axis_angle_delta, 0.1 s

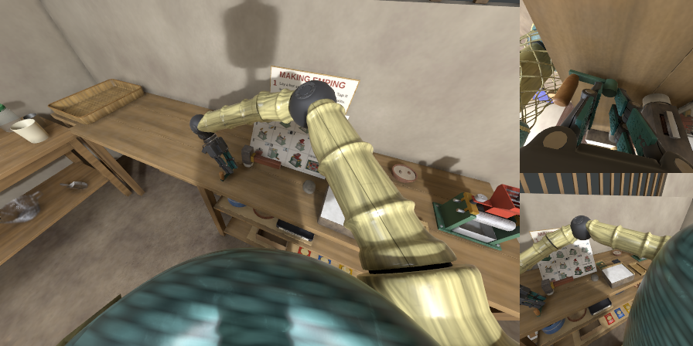R 652 234 54, -24 -52 -82, 91 -42 0, 23. Camera 127 12 675, 63 10 -77, 15 -99 0

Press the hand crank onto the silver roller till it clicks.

position: -0.3 -0.1 2.9; rotation: -0.37 0.82 -0.44 0.1; gripper: 0.0
